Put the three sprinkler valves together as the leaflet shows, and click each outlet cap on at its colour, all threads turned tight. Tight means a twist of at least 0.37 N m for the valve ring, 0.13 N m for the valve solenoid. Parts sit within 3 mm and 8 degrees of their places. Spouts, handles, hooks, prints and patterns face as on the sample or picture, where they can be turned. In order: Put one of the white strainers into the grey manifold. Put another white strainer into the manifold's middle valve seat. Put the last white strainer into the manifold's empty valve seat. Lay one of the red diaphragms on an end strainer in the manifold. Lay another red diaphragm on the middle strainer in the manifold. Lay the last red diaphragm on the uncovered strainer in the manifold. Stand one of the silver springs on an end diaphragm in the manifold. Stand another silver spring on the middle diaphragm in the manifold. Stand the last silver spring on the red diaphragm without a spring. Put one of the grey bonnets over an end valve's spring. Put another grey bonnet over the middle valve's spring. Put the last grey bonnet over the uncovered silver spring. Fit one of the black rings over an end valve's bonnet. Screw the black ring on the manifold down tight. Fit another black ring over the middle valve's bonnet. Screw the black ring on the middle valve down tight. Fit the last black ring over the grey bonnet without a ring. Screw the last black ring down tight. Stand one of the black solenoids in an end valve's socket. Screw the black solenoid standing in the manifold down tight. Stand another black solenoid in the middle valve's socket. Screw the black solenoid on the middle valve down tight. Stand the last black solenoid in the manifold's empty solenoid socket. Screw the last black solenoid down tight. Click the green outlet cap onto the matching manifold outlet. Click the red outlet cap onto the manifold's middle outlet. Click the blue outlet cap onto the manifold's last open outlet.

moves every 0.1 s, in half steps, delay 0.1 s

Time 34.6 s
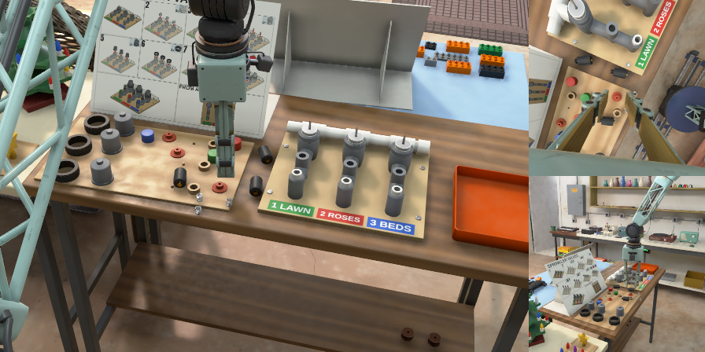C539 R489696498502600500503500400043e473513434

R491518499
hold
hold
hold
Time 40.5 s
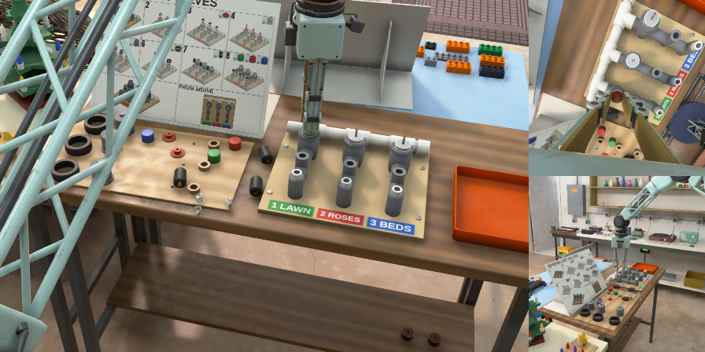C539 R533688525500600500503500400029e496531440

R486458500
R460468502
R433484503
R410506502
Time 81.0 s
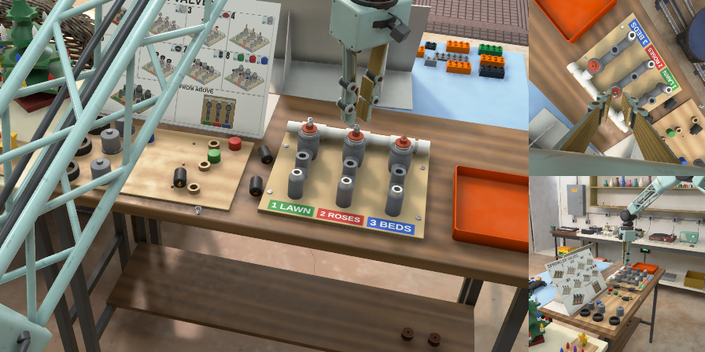C539 R554679518500600501416500446026e507528432

R413510458497428501500
R409516453499420502500
R409522453497418501500
R410522454497416501500
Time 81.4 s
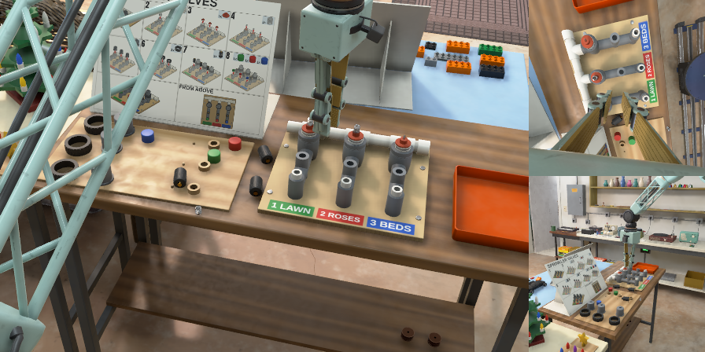C539 R537681510501600501451502413026e498518429

R411522457496414502500
R414522456496414502500
R414522456496416502500
R411522457498416503500
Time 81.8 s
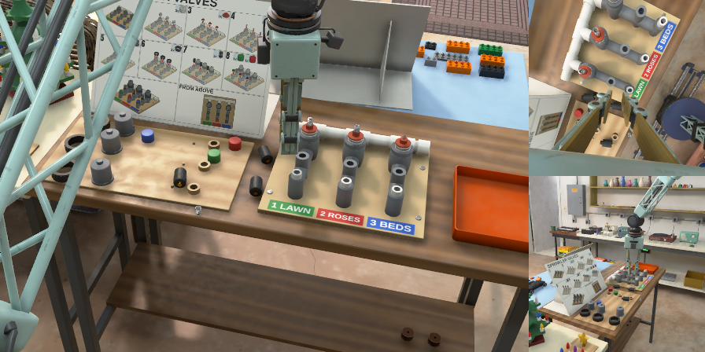C539 R519686500501600501511501401026e488511428

R411522457498416503500
R412524455496416502500
R410522454496416502500
R412522455499422502500
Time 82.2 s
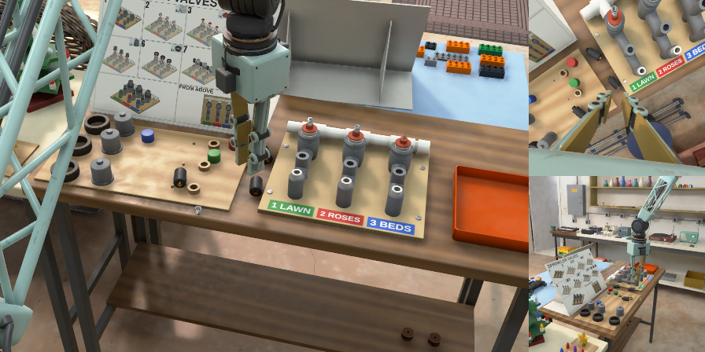C539 R500690491501600501567500425026e479508428

R419526460498432503500
R431528466498448503500
R446532473498462503500
R463530480498478503500
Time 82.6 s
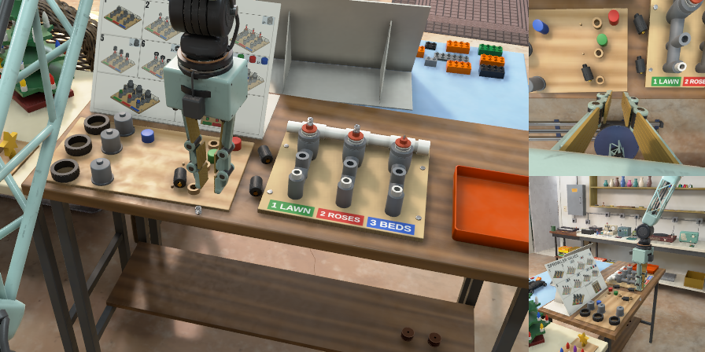C539 R483695483501600501594499467026e469506429

R481524489
R493516496
hold
R499502502500500500500
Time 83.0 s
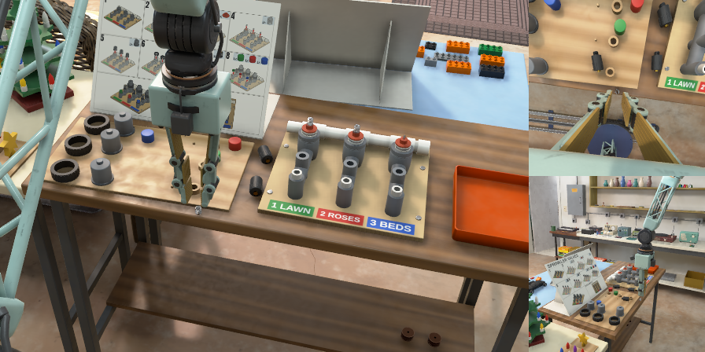C539 R478701480500600500597500477026e467508432

hold
R500500500
hold
hold
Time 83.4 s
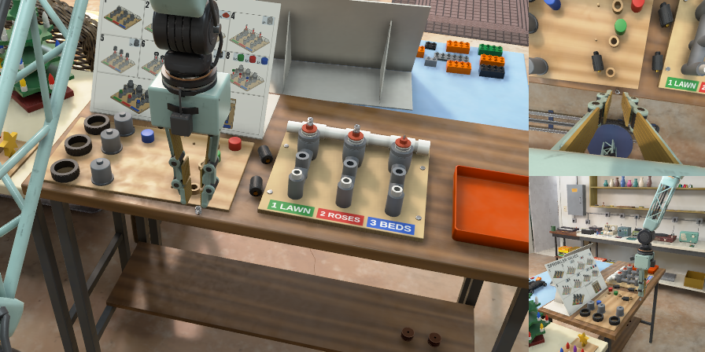C539 R477701480500600500597500477026e467509432

hold
R500498500
hold
hold
hold
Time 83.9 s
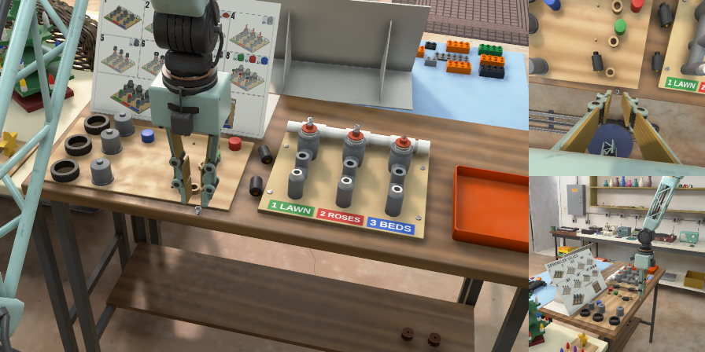C539 R478701480500600500597500477026e467508432

R500512500
R500524500
R500534500
R500536500
R500530500
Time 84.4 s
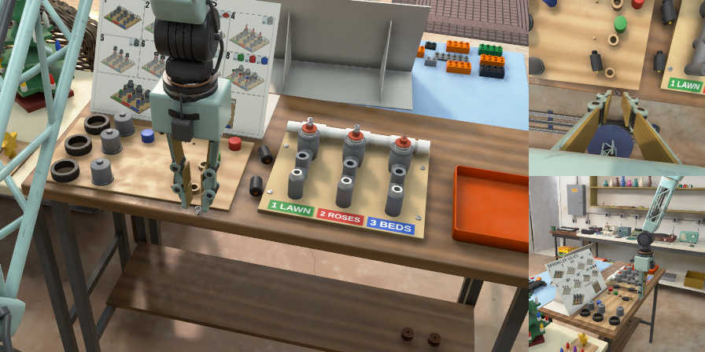C539 R478705480500600500597500477026e468512435

R500520500
R500508500
hold
hold
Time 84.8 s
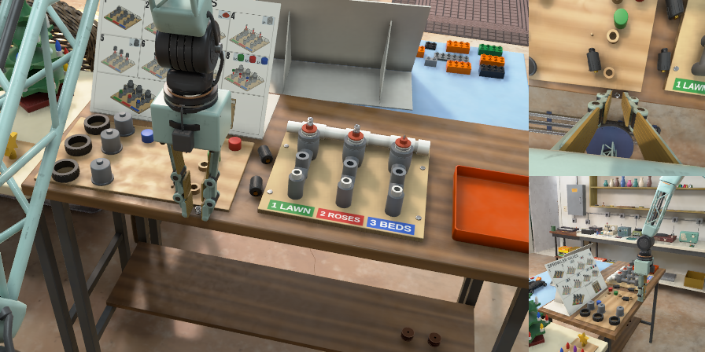C539 R478709480500600500597500477026e468515437

hold
R500500500500500500484
hold
hold
hold
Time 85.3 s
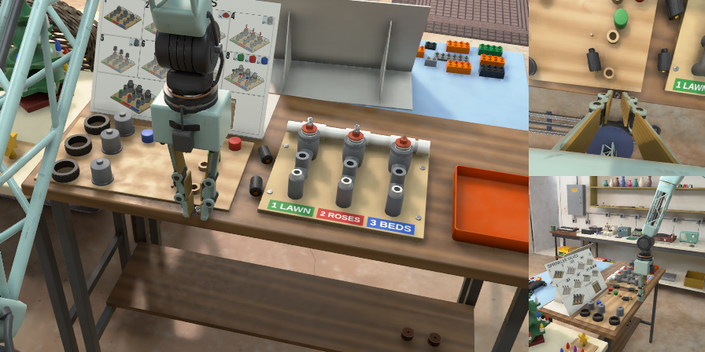C539 R478709480500600500597500477016e468515437

R500500500500500500497
hold
hold
hold
R500488500
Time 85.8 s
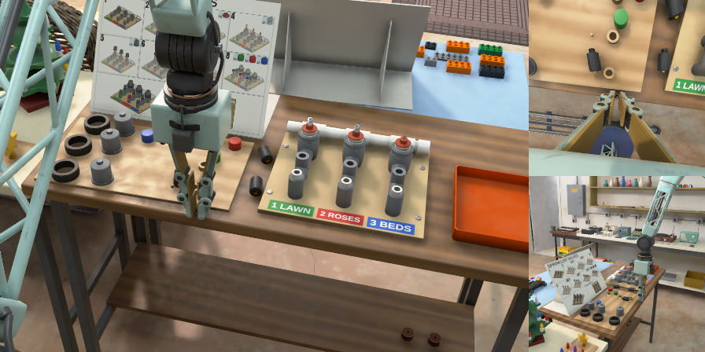C539 R478709480500600500597500477010e468515437

R504472501
R524454507
R550444515
R578444524
